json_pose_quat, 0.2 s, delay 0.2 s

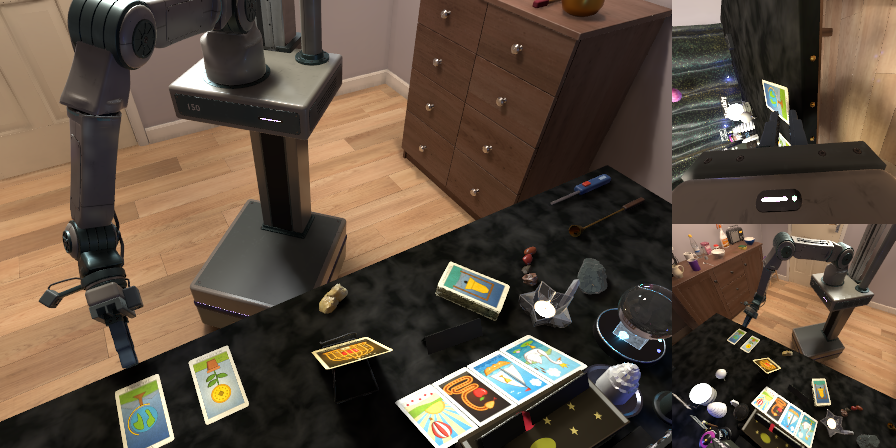R 731 99 27, 63 61 -49, -35 -34 -87, 13. Camera 980 528 692, -69 -20 -70, -29 96 0
{"arm": {"position": [0.731, 0.099, 0.027], "rotation": [0.466, -0.794, 0.338, -0.197], "gripper": 0.013}}

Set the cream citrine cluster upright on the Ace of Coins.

{"arm": {"position": [0.724, 0.107, 0.050], "rotation": [0.457, -0.804, 0.328, -0.194]}}
